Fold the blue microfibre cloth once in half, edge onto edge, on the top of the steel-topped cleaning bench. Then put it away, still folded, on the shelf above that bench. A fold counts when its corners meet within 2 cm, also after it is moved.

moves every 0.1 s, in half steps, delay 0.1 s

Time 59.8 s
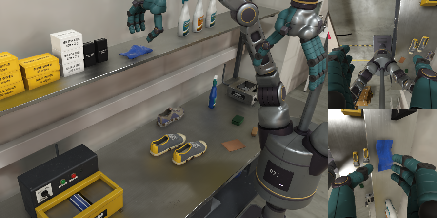C531 R483631649477595521431469565060t500454732i537543735m500542735r463543735e601598642 L620621530501600500426501568202t500620732i537383734m500383734r463383734e716588547

R541484470
R525490483
hold
R506498500
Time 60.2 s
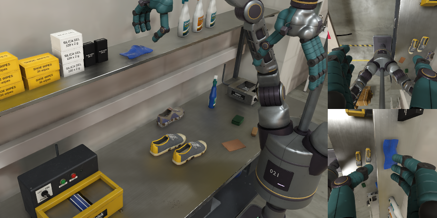C531 R489628644477595521430469565060t500454732i537543735m500542735r463543735e607595645 L620621530501600500426501568202t500620732i537383734m500383734r463383734e716588547

hold
R506498503
R503504517
R496512535
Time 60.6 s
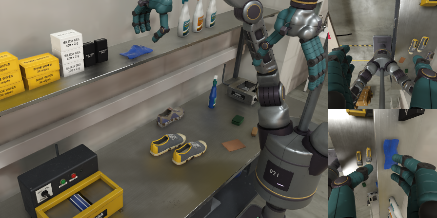C531 R488629644478595520430470565060t500454732i537543735m500542735r463543735e606596644 L620621530501600500426501568202t500620732i537383734m500383734r463383734e716588547

R488522558
R483530572
R480534578
R479534577
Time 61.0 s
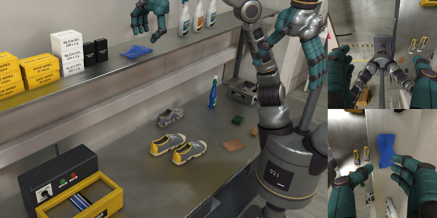C531 R485635656479596520430471565060t500454732i537543735m500542735r463543735e606596648 L620621530501600500426500568202t500620732i537383734m500383734r463383734e716588547

R481538574
R483542567
R485544553
R486544534
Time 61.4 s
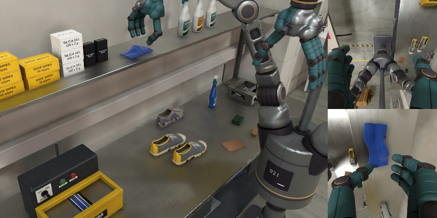C531 R480644671479596519430472565060t500454732i537543735m500542735r463543735e604597652 L620621530501600500426500568202t500620732i537383734m500383734r463383734e716588547

R490536519
R496526507
R501510501
R504500501
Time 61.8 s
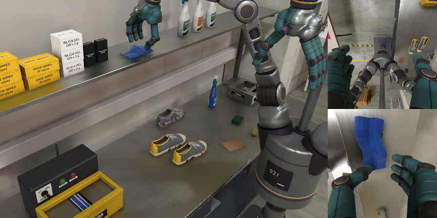C531 R477652675479596520430471565060t500454732i537543735m500542735r463543735e604597653 L620621530501600500426500568202t500620732i537383734m500383734r463383734e716588547

hold
hold
hold
hold
